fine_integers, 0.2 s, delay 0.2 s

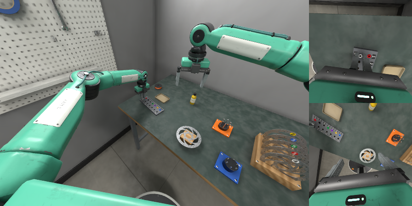R 611 -102 298, 0 0 -100, 0 -100 0, 110. L 789 196 32, 0 0 -100, 73 -69 0, 13. Camera 140 11 572, 74 10 -67, 14 -99 0
61094,-10165,29825,31408,-21,-37,11000,78946,19611,3205,-28837,-12443,-63,1254

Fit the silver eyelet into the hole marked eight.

61095,-10155,29824,31408,-22,-22,11000,78938,19599,2925,-28843,-12438,-60,0
